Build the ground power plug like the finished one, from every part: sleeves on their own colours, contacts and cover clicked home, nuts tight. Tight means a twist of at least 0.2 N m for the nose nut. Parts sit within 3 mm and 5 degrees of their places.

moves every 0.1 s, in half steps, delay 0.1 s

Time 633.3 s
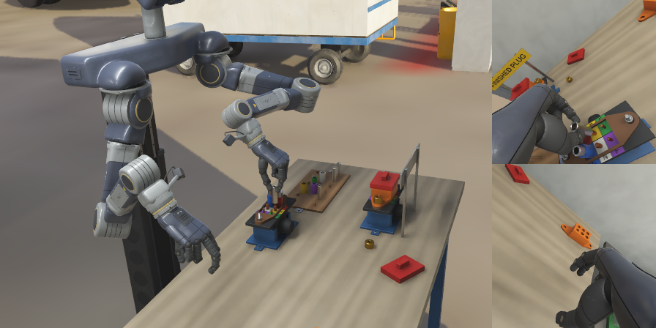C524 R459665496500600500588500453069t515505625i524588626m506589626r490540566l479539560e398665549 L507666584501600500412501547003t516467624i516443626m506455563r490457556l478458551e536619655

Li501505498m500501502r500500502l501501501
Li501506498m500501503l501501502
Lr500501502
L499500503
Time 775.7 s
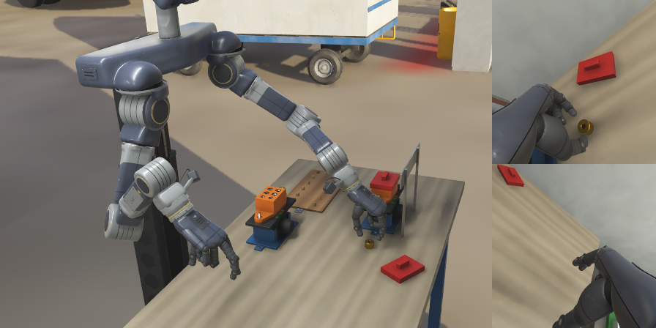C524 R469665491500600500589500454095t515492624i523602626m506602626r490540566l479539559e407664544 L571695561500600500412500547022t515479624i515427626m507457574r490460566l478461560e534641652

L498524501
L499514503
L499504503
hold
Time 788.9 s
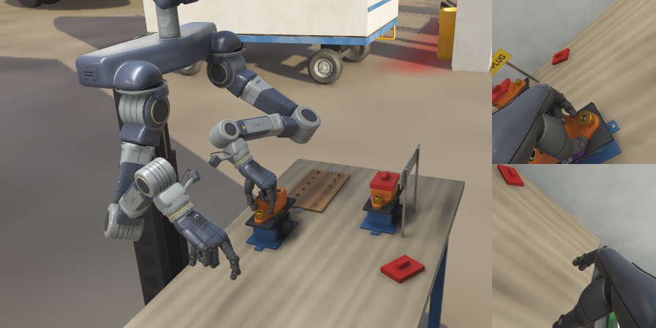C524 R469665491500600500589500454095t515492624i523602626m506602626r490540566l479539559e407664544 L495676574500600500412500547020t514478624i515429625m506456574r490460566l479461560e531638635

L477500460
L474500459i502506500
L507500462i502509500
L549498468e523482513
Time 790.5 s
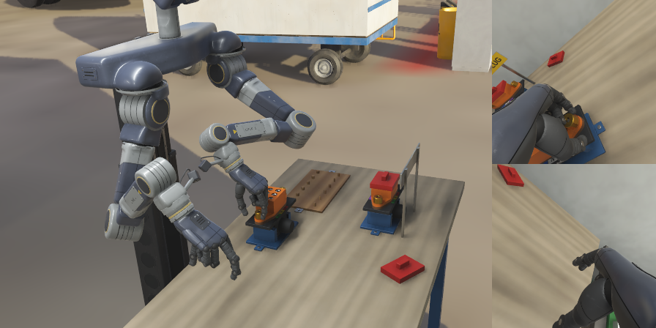C524 R469665491500600500589500454095t515492624i523602626m506602626r490540566l479539559e407664544 L490676567500600500412500547021t515477624i515426626m506456574r490460566l479461560e527638627

L547498500i500501500
L527498533i500499500e523496535
L521500543
L523500544t493497500
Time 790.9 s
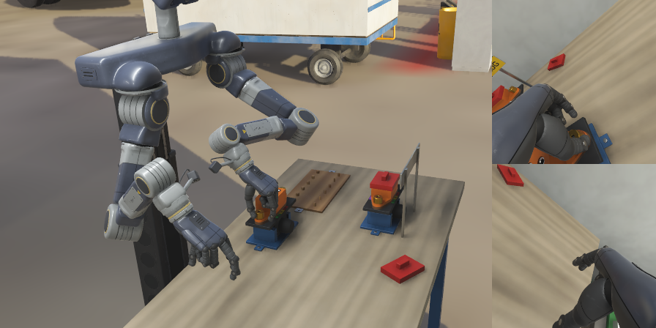C524 R469665491500600500589500454095t515492624i523602626m506602626r490540566l479539559e407664544 L498676566499600500412500547022t521480625i515430625m506456574r490460566l479461560e531637632

L491500543t492492499
L450500538t495492499
L450500508t500498500e477508465
L469502476t502501500
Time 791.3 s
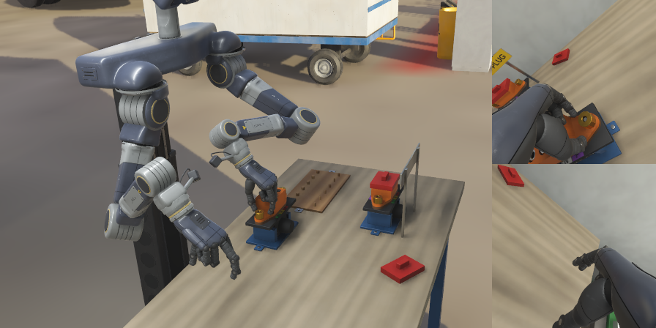C524 R469665491500600500589500454095t515492624i523602626m506602626r490540566l479539559e407664544 L496676574500600499412500547019t513477624i515429625m506456574r490460566l479461560e531639636

L473500462
L472500463
L508500464i501508500
L549498468e522482511
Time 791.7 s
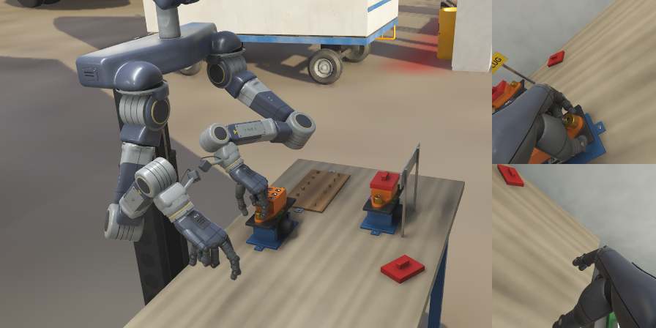C524 R469665491500600500589500454095t515492624i523602626m506602626r490540566l479539559e407664544 L490677567500600500412500547022t515478624i515426625m506456574r490460566l479461560e527639627

L547498500i500501500e526486527
L527500533i500499500
L521500543
L522500542t493497500
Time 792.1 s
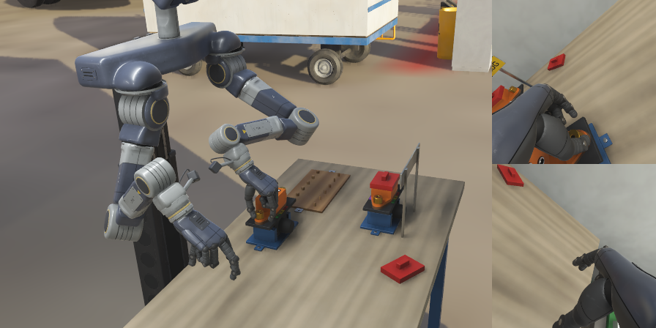C524 R469665491500600500589500454095t515492624i523602626m506602626r490540566l479539559e407664544 L498676566499600500412500547022t521480625i515429625m506456574r490460566l479461560e531637632

L491500543t492492499
L452500537t495492499e484514486
L450502508t500498500e477508465
L467502477t502501500e480502461
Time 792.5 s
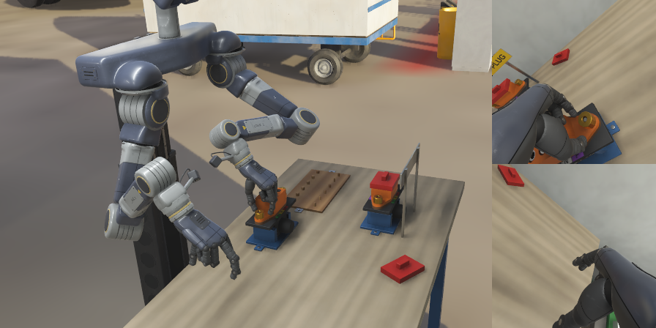C524 R469665491500600500589500454095t515492624i523602626m506602626r490540566l479539559e407664544 L498676573500600499412500547020t514478624i515429626m506456574r490460566l479461560e531639636

L472500465e479498459
L472500465i501506499e480496461
L508500464i501508499e499490485
L550498467e520484512
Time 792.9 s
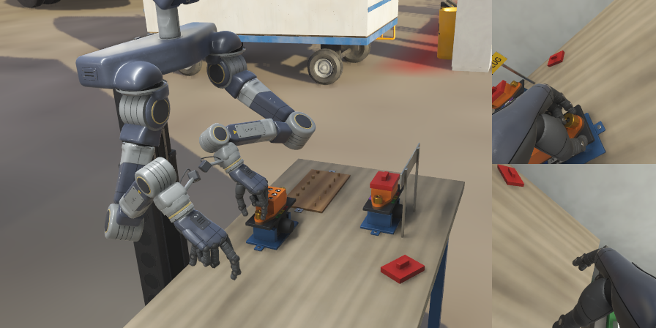C524 R469665491500600500589500454095t515492624i523602626m506602626r490540566l479539559e407664544 L491677568500600500412500547023t515478624i515423626m506456574r490460566l479461560e527639627

L549498499i500501500
L527498533i500499500
L521500543
L522500542t493496500
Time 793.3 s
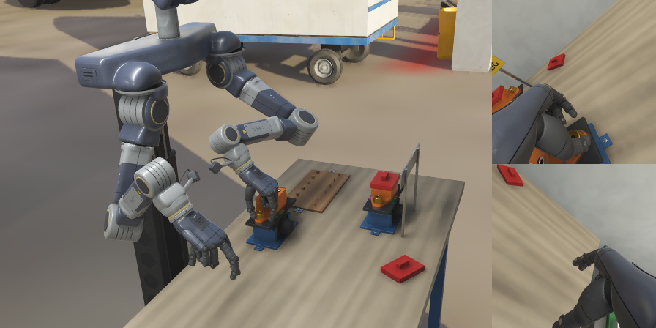C524 R469665491500600500589500454095t515492624i523602626m506602626r490540566l479539559e407664544 L498677566499600500412500547023t521481625i515429625m506456574r490460566l479461560e531638632

L489500544t491492499e502506517
L451500539t494491499e484512486
L450502508t499498500e476510467
L469504476t502501500e479504464
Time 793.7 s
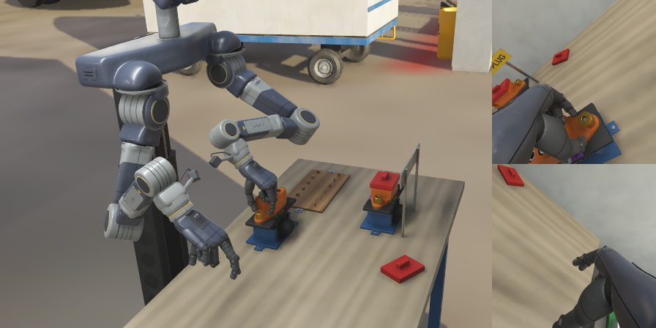C524 R469665491500600500589500454095t515492624i523602626m506602626r490540566l479539559e407664544 L496676574500600499412500547020t513477624i515428625m506456575r490460566l479461560e531639636

L474500464e479498459
L470500468i501505500
L500498491i501508500
L533494512500496500500i501507499
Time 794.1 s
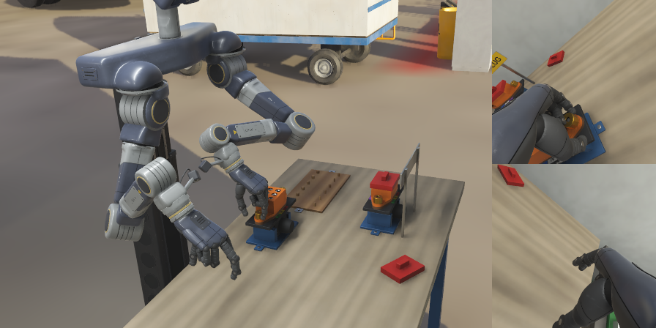C524 R469665491500600500589500454095t515492624i523602626m506602626r490540566l479539559e407664544 L490677568500600500412500547022t515478624i515424626m506456574r490460566l479461560e526639628

L533496516500476500500e506500511
L514500509498454501500i500501500e502468461
L498500501500442500500i499498500e512410419
L497498499500432500500e508382408
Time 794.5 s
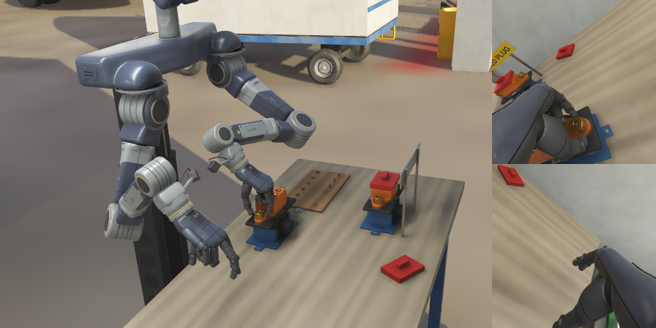C524 R469665491500600500589500454095t515492624i523602626m506602626r490540566l479539559e407664544 L496677570499600500405500530019t515478624i516431625m506456574r490460566l479461560e528637627

L500496500500432500500i500499500e494404429
L499496503500460500500
hold
Le501494497
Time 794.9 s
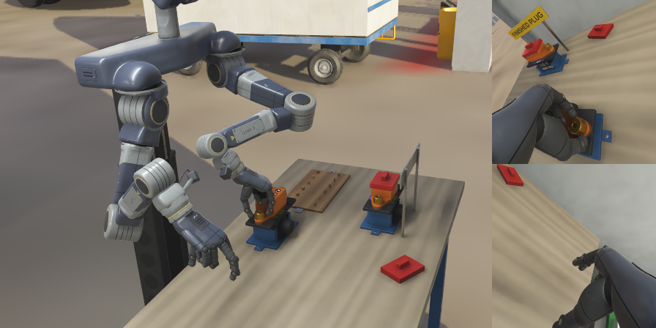C524 R469665490500600500589500454095t515492624i523602626m506602626r490540566l479539559e407664544 L495676569500600500401500488020t515478624i515429625m506456574r490460566l479461560e528619613

L499498503500500500500
hold
Lt500496500i500504500
L501500502e502492499
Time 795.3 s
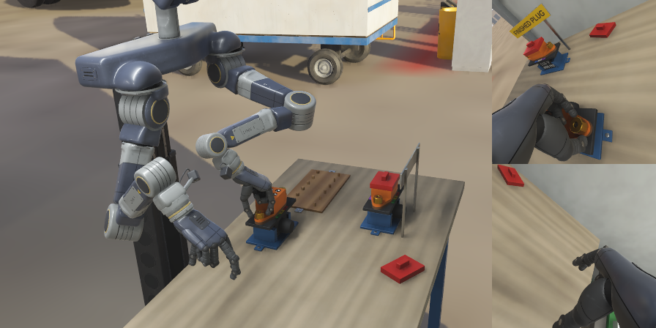C524 R469665491500600500589500454095t515492624i523602626m506602626r490540566l479539559e407664544 L495676569500600500401500488020t515478624i515429625m506456574r490460566l479461560e528618612

Lt500496500i500504500e504488498
Lt500497500i500504500
Lt500497500i500504500
Lt500499500i500504500
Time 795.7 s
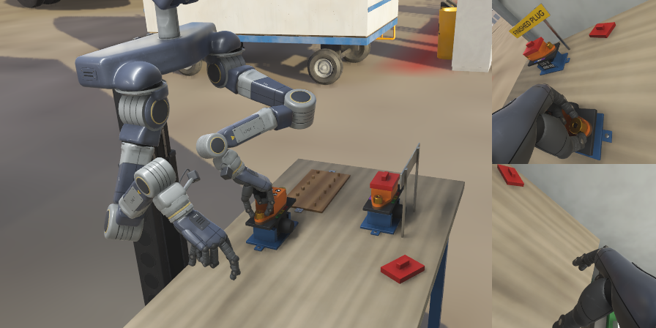C524 R469665491500600500589500454095t515492624i523602626m506602626r490540566l479539559e407664544 L495676569500600500401500488013t515473624i516434625m506456574r490460566l479461560e528616612

Lt500498499i500502499
Lt501484496i502515495m500500498r500500498l500499498
Lt503472490i504526489m500500497r500500497l500500497
Lt504467486i506531485m500500497
L499500503500508500500i506530486m500500497r500500497l501500497e504486498
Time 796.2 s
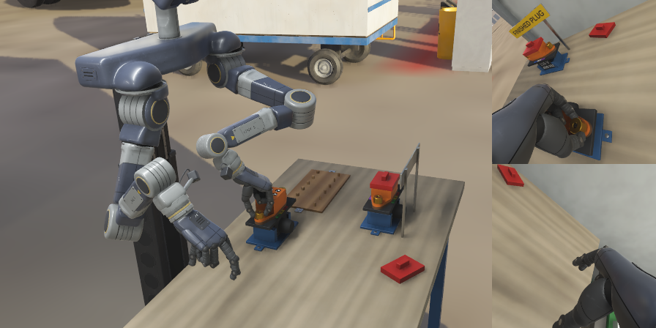C524 R469665491500600500589500454095t515492624i523602626m506602626r490540566l479539559e407664544 L495676569500600500401500488009t515471624i515437625m506456572r490460564l479461557e528616612

L499498503500530500500t504467486i506531485m500500497r500500497e514450497
L499498503500548500500t504469487i506530486m500500497r500500497l501499498e522436504
L500498504500556500500t502477492i504523491m500500497r500500497l500500498
L499498503500558500500t499485495i503515495m500500497l500500498
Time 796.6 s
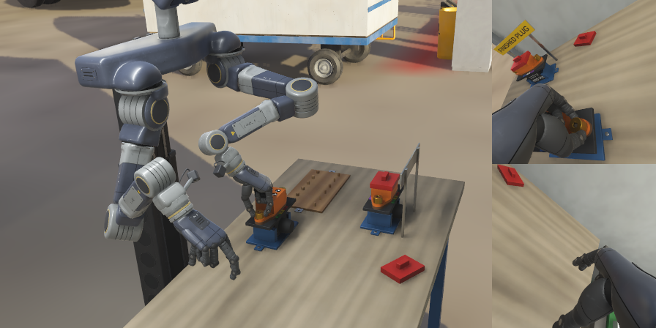C524 R469665491500600500589500454095t515492624i523602626m506602626r490540566l479539559e407664544 L495676569500600500400500508008t517470624i515437624m507456568r490460561l479460555e531608612

L499500503500558500500t497487496i502514496m500500497r500499497l500500498e526468527
L499500503500550500500t496486496m500500497l500499498
L499498503500528500500t496482495i503519494
Lt497479493i504522492m500499498r499499499l500499499
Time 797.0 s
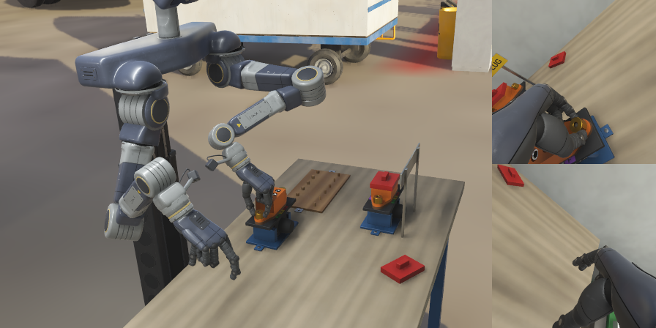C524 R469665491500600500589500454095t515492624i523602626m506602626r490540566l479539559e407664544 L496676569500600500414500550009t518470624i515437625m507456564r491459557l479460552e536601617

Lt498475490i505525489l500499499
Lt498472488i506528487r499499499
L499500503498508501500t498469486i506532484r500499499
L499500503498530501500i506532485r500499499e516478521
L499498503500544500500
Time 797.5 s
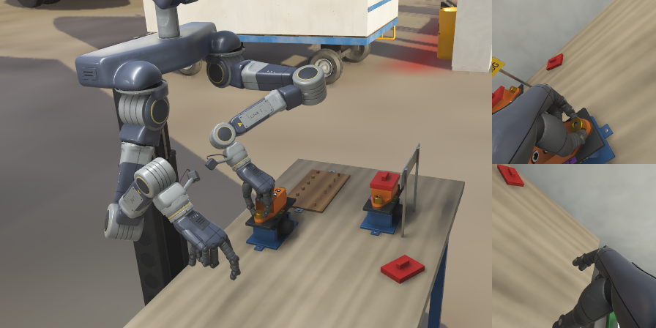C524 R469665491500600500589500454095t515492624i523602626m506602626r490540566l479539559e407664544 L495676569500600500415500553008t518469624i515437625m507455563r490458556l478459551e537601619

L499498503500528500500
hold
L499500503500502500500
hold
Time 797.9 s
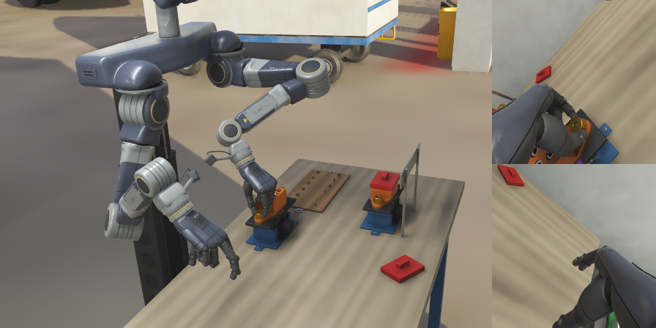C524 R469665491500600500589500454095t515492624i523602626m506602626r490540566l479539559e407664544 L495676569500600500428500569008t518469624i516437625m507455563r490457556l478459551e540597622

hold
hold
Lt497470487i506532484
hold
L501500502
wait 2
L501500502500520500500
L501500502500536500500t496469486
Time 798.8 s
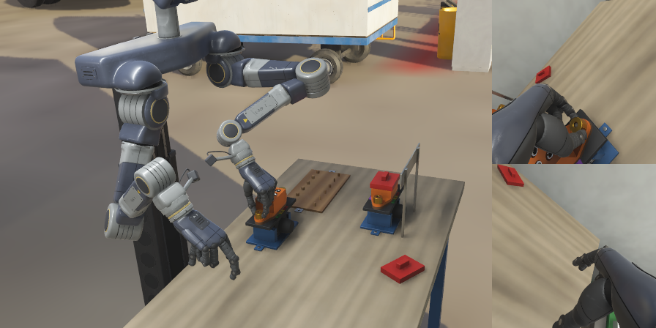C524 R469665491500600500589500454095t515492624i523602626m506602626r490540566l479539559e407664544 L495676569500600500429500571008t518469624i515437625m507455563r490457556l478459551e540597623

L499500503500526500500e514480522
L499500503500510500500
hold
hold
